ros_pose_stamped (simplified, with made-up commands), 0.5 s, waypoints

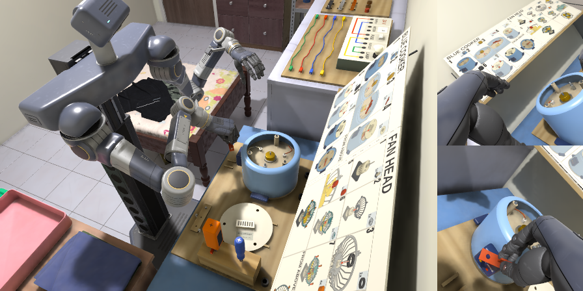R 366 130 185, 15 8 -98, 89 43 17, 0, tips 15 38 124, 24 51 126, 7 53 125, -10 42 56, -22 42 51. L 362 359 313, 50 -36 -79, -64 46 -62, 96, tips 15 12 123, 21 -106 124, 4 -106 125, -13 -107 122, -28 -104 102. Base. Camera 758 -603 1003, -37 60 -71, 90 42 -10
right_pose: {position: {x: 0.3660, y: 0.1302, z: 0.1846}, orientation: {x: 0.529, y: 0.844, z: 0.075, w: 0.044}}
right_gripper: {position: 0.0000}
right_thumb: {thumb_x: 0.0147, thumb_y: 0.0382, thumb_z: 0.1244}
right_index: {index_x: 0.0242, index_y: 0.0506, index_z: 0.1256}
right_middle: {middle_x: 0.0068, middle_y: 0.0527, middle_z: 0.1254}
right_ring: {ring_x: -0.0098, ring_y: 0.0423, ring_z: 0.0557}
right_little: {little_x: -0.0219, little_y: 0.0416, little_z: 0.0506}
left_pose: {position: {x: 0.3625, y: 0.3588, z: 0.3129}, orientation: {x: -0.432, y: 0.841, z: -0.291, w: 0.148}}
left_gripper: {position: 0.0960}
left_thumb: {thumb_x: 0.0150, thumb_y: 0.0120, thumb_z: 0.1231}
left_index: {index_x: 0.0211, index_y: -0.1057, index_z: 0.1242}
left_middle: {middle_x: 0.0040, middle_y: -0.1062, middle_z: 0.1253}
left_ring: {ring_x: -0.0125, ring_y: -0.1069, ring_z: 0.1215}
left_little: {little_x: -0.0281, little_y: -0.1044, little_z: 0.1022}
base: {forward: 0.0000, left: 0.0000, turn_left: 0.000}

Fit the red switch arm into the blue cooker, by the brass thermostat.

right_pose: {position: {x: 0.4698, y: 0.1238, z: 0.2157}, orientation: {x: 0.657, y: 0.748, z: 0.065, w: 0.059}}
right_thumb: {thumb_x: 0.0167, thumb_y: 0.0518, thumb_z: 0.1198}
right_index: {index_x: 0.0225, index_y: 0.0442, index_z: 0.1227}
right_middle: {middle_x: 0.0062, middle_y: 0.0463, middle_z: 0.1224}
right_ring: {ring_x: -0.0098, ring_y: 0.0437, ring_z: 0.0551}
right_little: {little_x: -0.0216, little_y: 0.0417, little_z: 0.0505}
left_pose: {position: {x: 0.3625, y: 0.3587, z: 0.3132}, orientation: {x: -0.431, y: 0.841, z: -0.290, w: 0.148}}
base: {forward: -0.0001, left: -0.0001, turn_left: 0.000}
